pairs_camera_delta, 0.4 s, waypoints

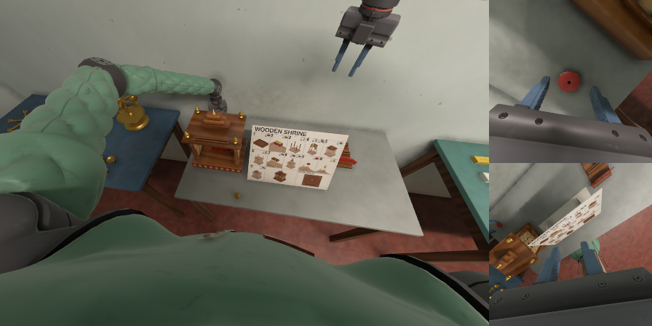R 283 -268 462, 0 51 86, 85 45 -27, 36. L -157 -277 1051, 5 67 74, -97 21 -12, 69. Base. Head 9 59. Camera 1590, 0 -51 -86

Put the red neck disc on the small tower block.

R: position x=+0 y=+0 z=+1 | L: position x=+1 y=+17 z=+29 rotation rx=+0.0 ry=+0.0 rz=+0.0 | base forward=+0 left=+0 turn_left=+0.0
